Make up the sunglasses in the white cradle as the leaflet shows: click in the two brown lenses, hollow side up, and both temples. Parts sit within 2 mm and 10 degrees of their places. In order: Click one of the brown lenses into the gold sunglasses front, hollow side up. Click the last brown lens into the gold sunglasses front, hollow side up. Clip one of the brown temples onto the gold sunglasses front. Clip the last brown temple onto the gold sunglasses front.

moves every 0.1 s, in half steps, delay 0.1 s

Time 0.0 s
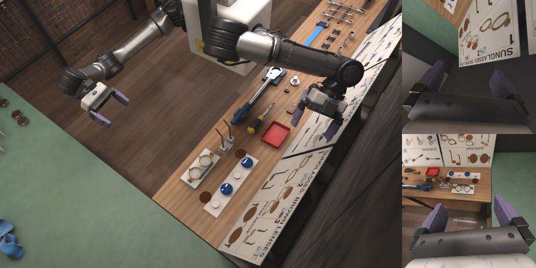C557 R412691398576551459457493410094e377716483 L560688368457573447590532470094e503629404

hold
R500498500 L500498500
R500492500e500492500 L500492500e500492500
R500482500e500482500 L500482500e500482500
R500474500e500472500 L500474500e500472500
R500466500e500466500 L500468500e501466498
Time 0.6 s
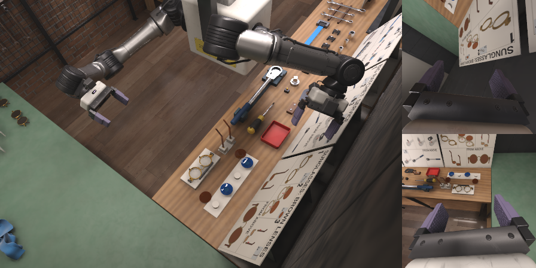C557 R412690398576551459457493410094e377714483 L561686368457573447590532470094e503627404

R500460500e500460500 L500460500e500460500
R500452500e501454498 L500452500e499456502
R500446500e500450496 L500444500e498452506
R500448500e501452498 L500448500e499454504
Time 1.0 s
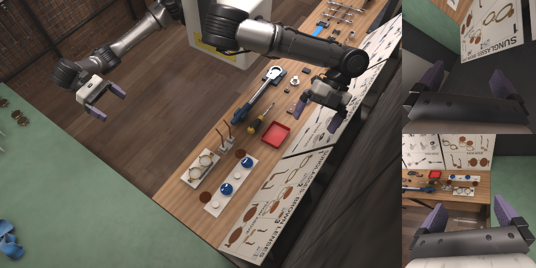C557 R412681398576551459457493410094e377706483 L560677368457573447590532470094e503619404

R500454500e500454500 L500454500e499456502
R500458500e500456500 L500458500e500458500
R500460500e500458500 L500460500e500458500
R500460500e500460500 L500458500e500458500
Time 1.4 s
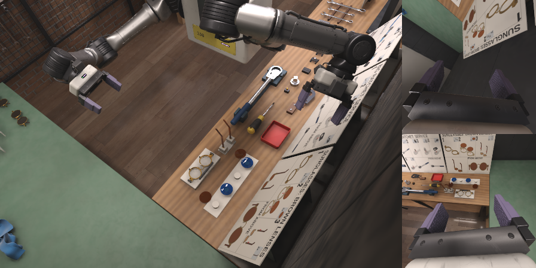C557 R412671398576551459457493410094e377696482 L561667368457573447590532470094e503610404

R500460500e500460500 L500460500e500458500
R500460500e500460500 L500460500e501458498
R500458500e500458500 L500458500e500458500
R500458500e500458500 L500458500e500458500
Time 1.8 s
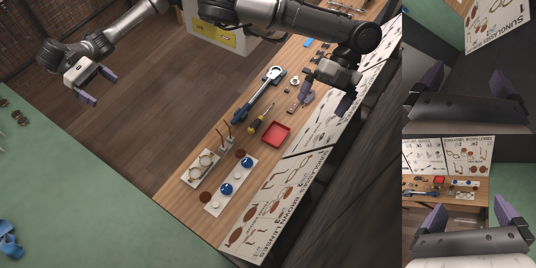C557 R412663398576551459457493410094e377687482 L561659368457573447590532470094e503601404

R500458500e500458500 L500458500e500458500
R500456500e500456500 L500456500e500458500
R500456500e500456500 L500456500e500458500
R500458500e500458500 L498458499e500458500
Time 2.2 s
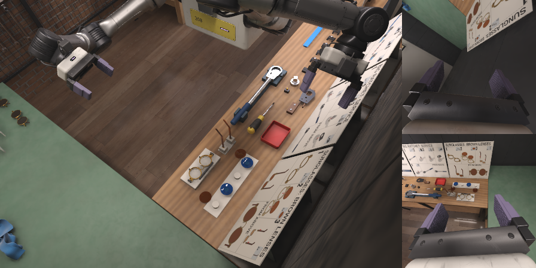C557 R412654398576551459457493410094e377679482 L561650368457573447590532470094e503592405

R500458500e500458500 L500458500e500458500
R500458500e500458500 L500458500e500458500
R500460500e500458500 L500460500e501458498
R500460500e500458500 L500458500e501456498
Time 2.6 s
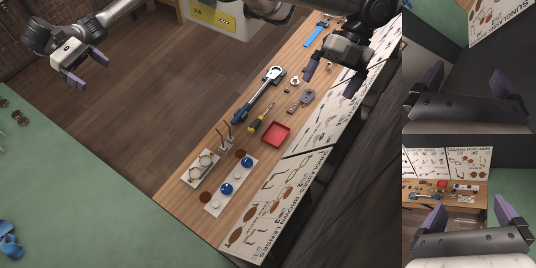C557 R412645398576551459457493410094e377670482 L561641368457573447590532470094e503583405

R500456500e500456500 L500456500e501456498
R500454500e500454500 L500454500e500454500
R500452500e500452500 L500454500e499454502
R500456500e500456500 L500456500e500456500
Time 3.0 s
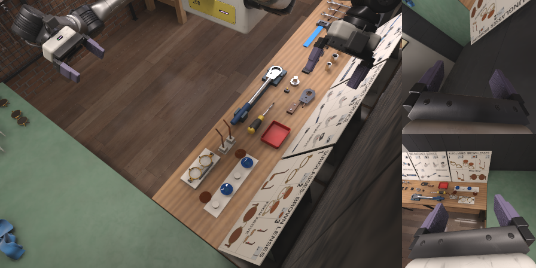C557 R412636398576551459457493410094e377661482 L560632368457573447590532470094e503574404

R500458500e500458500 L500458500e500458500
R500460500e500460500 L500460500e501458498
R500458500e500456500 L500458500e500456500
R500456500e500456500 L500456500e500456500
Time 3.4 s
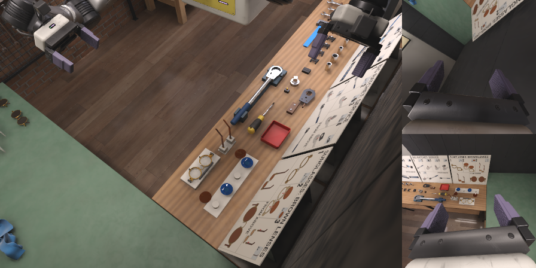C557 R412627398576551459457493410094e377652482 L560623368457573447590532470094e503565404

R500460500e500458500 L500458500e501458498
R500466500e501462503 L500466500e502460494
R500476500e501472503 L500476500e502468494
R500484500e499482502 L500484500e501480498
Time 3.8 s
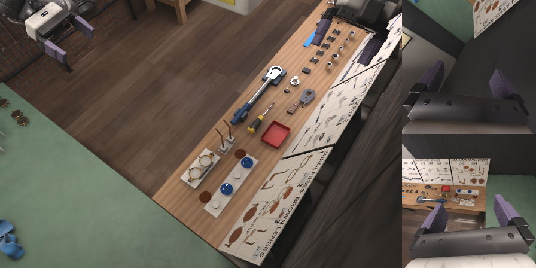C557 R412619398576551459457493410094e377643483 L560615368457573447590532470094e503556404

R500492500
hold
hold
hold
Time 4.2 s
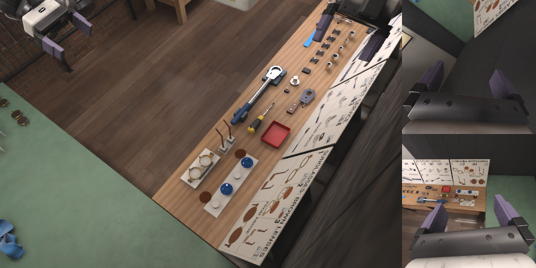C557 R412617398576551459457493410094e377641483 L560613368457573447590532470094e503554404

hold
L496500494500502496461
L490502488501502492500
L480506480501504485500
L473508471501506479500
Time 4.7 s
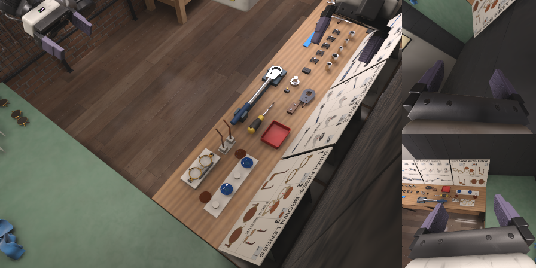C557 R412617398576551459457493410094e377641483 L559613366459575448591528470094e501555404

L463512461502508473500
L457514454501510468500
L453514448501512464500
L452514446501512462500
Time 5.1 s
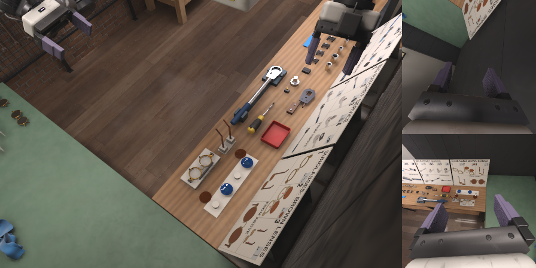C557 R412617398576551459457493410094e377641483 L551616358472583451593510464060e489564406

L452514446501512462500
L452512446501512462500
L452512446500512461500e453558523
L454512446500512461500e458566516
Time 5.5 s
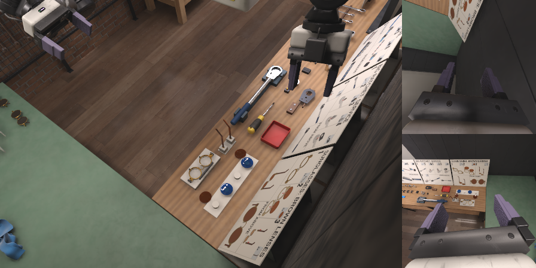C557 R412617398576551459457493410094e377641483 L541618346492588454588485456055e477578409

L461510456501510468500e465608491
L467508462502508473500e472622483
L468510467500508477500e483606487
L462514464501510475500e490596492
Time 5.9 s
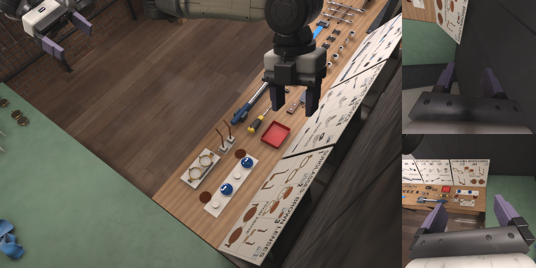C557 R412617398576551459457493410094e377641483 L533620337509589455579466449055e469597409

L457524460502514471500e493600495
L451540465505520470500e498606499
L446556473508524473500e499606508
L444572485510526478500e504606512
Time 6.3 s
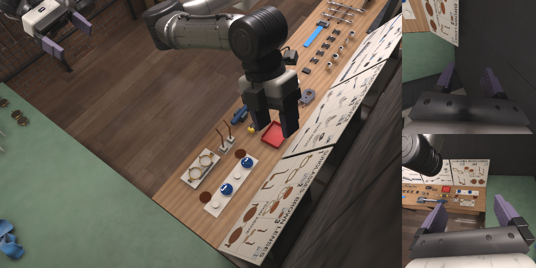C557 R412617398576551459457493410094e377640483 L524627330522587455565453440055e468618408

L443582493511530481500e507610520
L444592500513532483500e515612523
L443596504515534484500e524610522
L441598504516534485500e535612522
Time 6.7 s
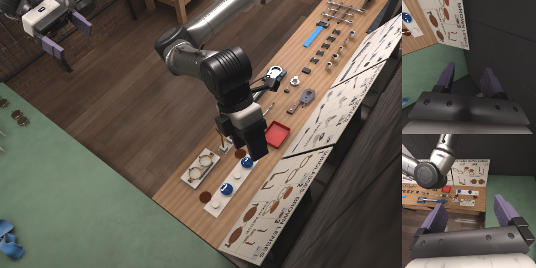C557 R412616398576551459457493410094e377641483 L512644329524587458543451424055e469640412

L441598504516534487500e542606518
L443598504516534487500e549600516
L443596504515534484500e555590514
L444596502515534484500e545570517
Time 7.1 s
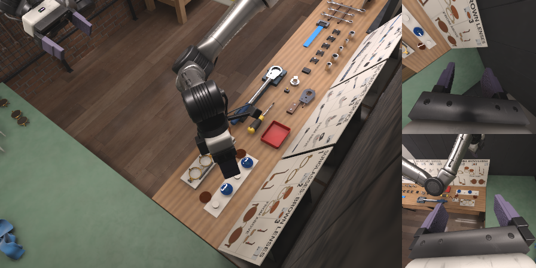C557 R412617398576551459457493410094e377641483 L500664330525589462518458411055e478663416

L444596502516532485500e526546521
L445596505516532487500e528542517
L450598509514534486500e530544516
L460600515514534486500e533544519
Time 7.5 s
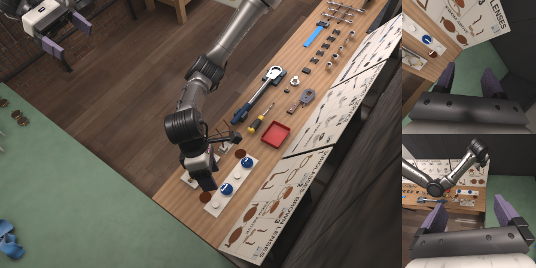C557 R412616398576551459457493410094e377641483 L488685331527590466492467406055e485675420

L469602520514534486500e540546517
L478604526513534488500e540546524
L486610531513536488500
L489610536513536488500e543544529
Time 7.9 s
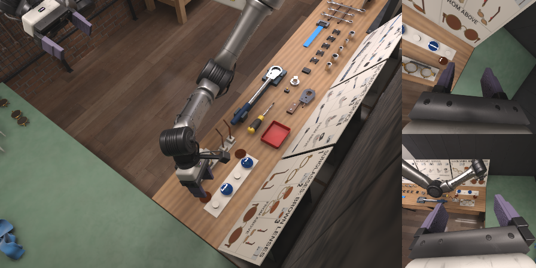C557 R412617398576551459457493410094e377641483 L482706335528591469466479408055e493684424

L492610538513534488500e548542525
L495610537513534488500e543536522
L493610536513534488500
L494608534512532490500
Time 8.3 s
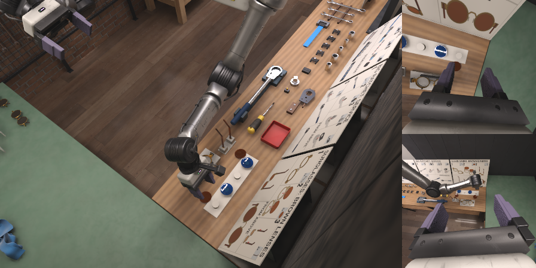C557 R412617398576551459457493410094e377641483 L480730343529591470442492419055e501692430

L495606530512528492500
L498598523509522493500
L496584516506516496500
L496564509
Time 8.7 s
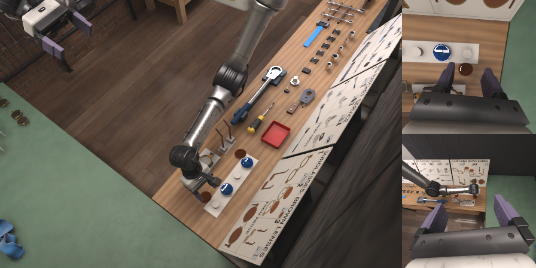C557 R412617398576551459457493410094e377641483 L479749348530591472429501429055e506696432

L498546506500504500500
L499528502
L500514500
L501504498500500500500
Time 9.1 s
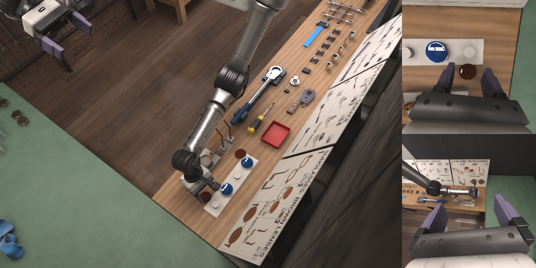C557 R412616398576551459457493410094e377641483 L479760350529591471426503433055e507695430

hold
hold
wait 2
L497508501
L497518501
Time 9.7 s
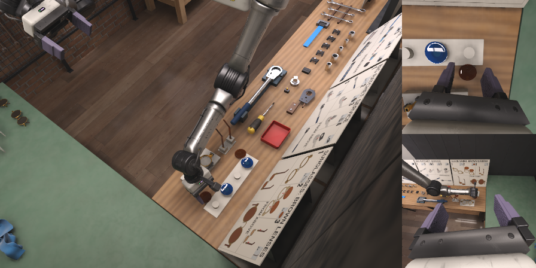C557 R412616398576551459457493410094e377641483 L479760350529591471426503433055e507695430

L500530500501500503500
L500538500
L500538500501500503500
L498530499
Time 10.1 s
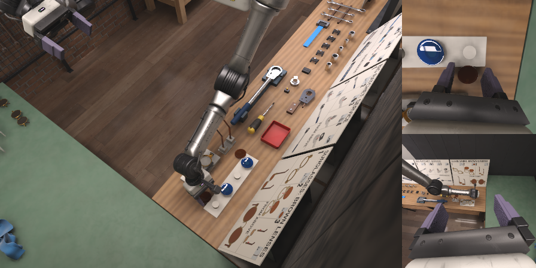C557 R412616398576551459457493410094e377641483 L479767350529592472426503433055e507694427

L498518499
L500510500
hold
hold
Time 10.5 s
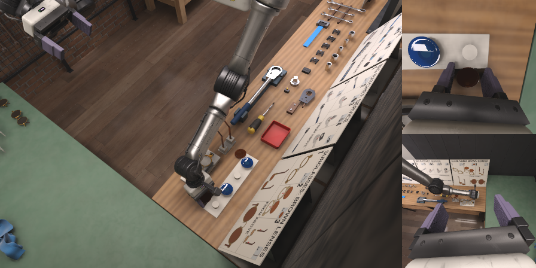C557 R412616398576551459457493410094e377641483 L479770350528592472426502433055e507693424

L500500500500500500488
hold
hold
hold
hold
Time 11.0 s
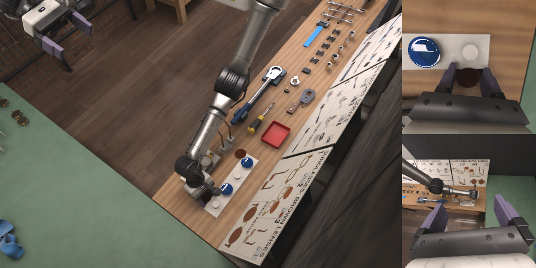C557 R412616398576551459457493410094e377641483 L479770350528592472426502433048e507693424

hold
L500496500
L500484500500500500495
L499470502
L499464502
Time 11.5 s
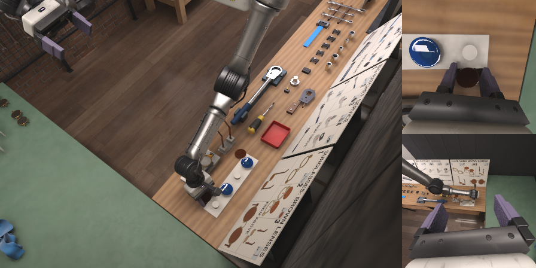C557 R412616398576551459457493410094e377641483 L479769350528592472426502433047e507693425

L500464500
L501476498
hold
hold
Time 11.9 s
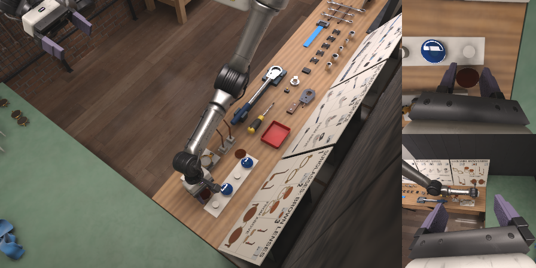C557 R412616398576551459457493410094e377641483 L479763350528592472426502433048e507695429

hold
L500498506502504501500
L499496515502510501500
L498494529503520503500
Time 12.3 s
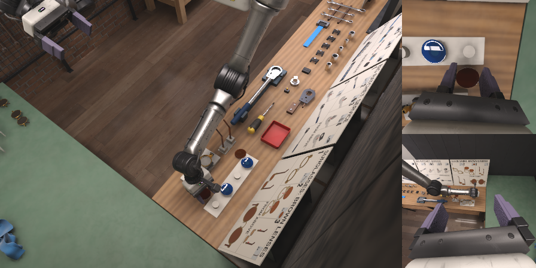C557 R412616398576551459457493410094e377641483 L479762350528592472426502433047e507695429

L498490540503528503500
L499488549504534501500
L497488552506536502500e538528553
L497488552506538502500e550528542
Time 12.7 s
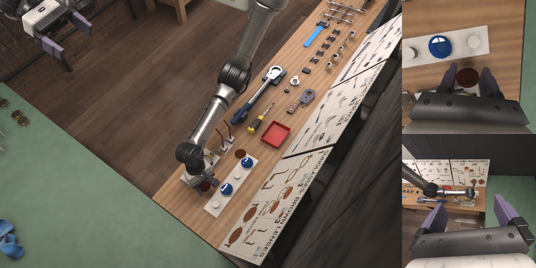C557 R412616398576551459457493410094e377641483 L478760358521593470415502448047e510700440

L500490551506540502500e549524540
L497496552507538503500
L496502552507538503500
L497506548506538502500
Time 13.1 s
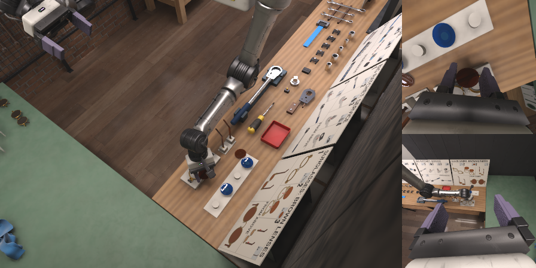C557 R412616398576551459457493410094e377641483 L478758369511595470404502474047e520705449

L500508547505538504500
L498508546505536504500
L496506544506532502500
L497504535504524501500
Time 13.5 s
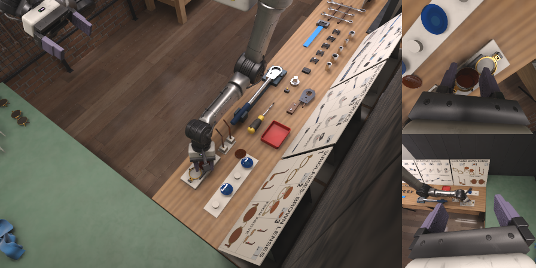C557 R412616398576551459457493410094e377641483 L477759379500596472400501501047e527707456

L498504527504514501500
L499504519502506501500
L500502511
L500500504
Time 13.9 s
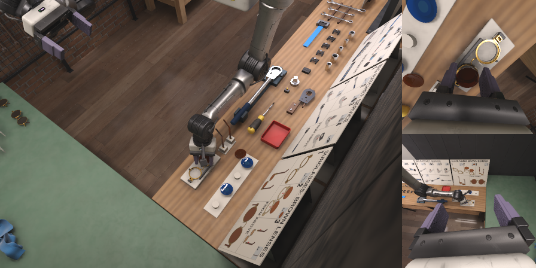C557 R412616398576551459457493410094e377641483 L477760385496597475401500513047e530708460

hold
hold
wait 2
L500506500
L500512500
